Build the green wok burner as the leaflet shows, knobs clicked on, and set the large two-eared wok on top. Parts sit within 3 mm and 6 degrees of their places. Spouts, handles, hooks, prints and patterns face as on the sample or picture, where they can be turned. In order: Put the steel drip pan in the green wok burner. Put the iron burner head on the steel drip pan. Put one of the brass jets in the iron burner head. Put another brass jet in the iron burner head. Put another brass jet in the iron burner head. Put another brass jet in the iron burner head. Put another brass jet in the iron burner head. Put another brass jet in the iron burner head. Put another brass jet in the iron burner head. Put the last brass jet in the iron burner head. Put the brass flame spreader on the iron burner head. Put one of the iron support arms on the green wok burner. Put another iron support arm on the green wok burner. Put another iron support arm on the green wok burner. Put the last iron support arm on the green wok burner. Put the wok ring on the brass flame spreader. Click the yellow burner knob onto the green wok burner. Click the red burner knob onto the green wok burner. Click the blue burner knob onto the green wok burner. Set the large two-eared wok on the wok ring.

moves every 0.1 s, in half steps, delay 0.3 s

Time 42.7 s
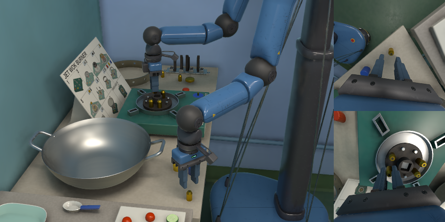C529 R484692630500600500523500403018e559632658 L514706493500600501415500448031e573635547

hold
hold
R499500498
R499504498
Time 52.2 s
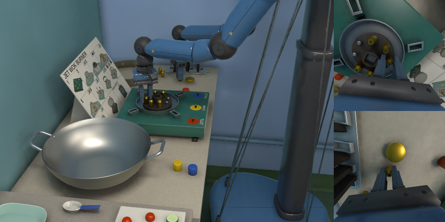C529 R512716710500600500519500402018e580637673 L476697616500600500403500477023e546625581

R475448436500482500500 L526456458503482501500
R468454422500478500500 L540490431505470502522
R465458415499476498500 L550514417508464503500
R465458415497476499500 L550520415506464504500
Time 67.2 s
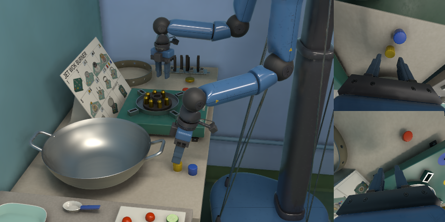C529 R492694669500600500586500449031e572636668 L505707531476597504484500401045e590637562

R490516601503498501500
R490516601
R492516602
R492516602
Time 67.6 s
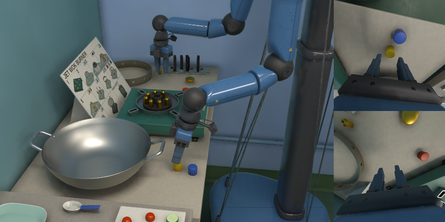C529 R491698692500600499587499450031e568635673 L505707531476597504484500401045e590637562

R493516599
R492516593
R493518575502498499500
R496522542
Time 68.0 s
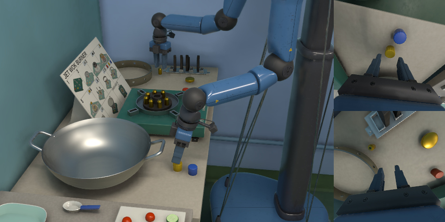C529 R489702715500600499587500451031e560632681 L505707531476597504484500401045e590637562

R499520516
R500508504501500502500
R500500500
hold
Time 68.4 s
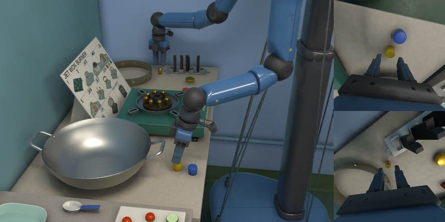C529 R488706731501600500587499452031e553627690 L505707531476597504484500401045e590637562

hold
R498508501
R498518501
R499524498
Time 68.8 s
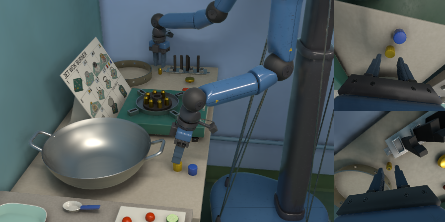C529 R488708731500600500587500452031e553627691 L505707531476597504484500401045e590637562

R499528498
R500526500
R500520500
hold
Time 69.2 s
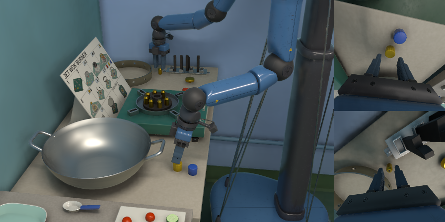C529 R487711731500600500587500452031e551626691 L505707531476597504484500401045e590637562

R500502500
R500500500500500500469
hold
hold
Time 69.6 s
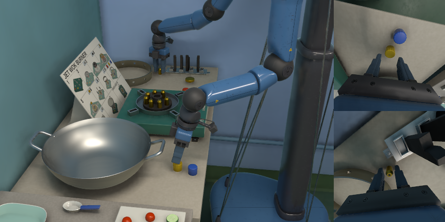C529 R487716731500600500587500452031e549625693 L505707531476597504484500401045e590637562

hold
hold
hold
R502496499
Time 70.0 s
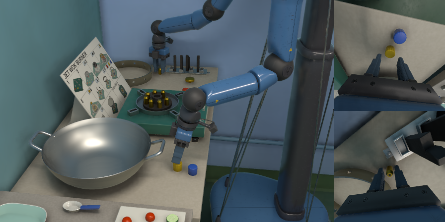C529 R487716731500600500587500452023e549625693 L505707531476597504484500401045e590637562

R502482499
R501468493500498500500
R503456465500494500500
R506452437500488500500
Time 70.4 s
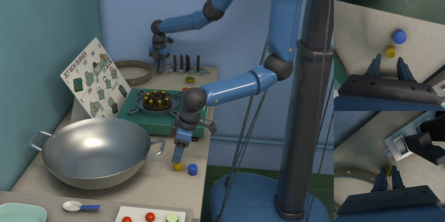C529 R487715731500600500587500452018e550625692 L505707531476597504484500401045e590637562

R509454415500484500500
R510460403500482500500
R509462402500480500500
R508464400497480499500
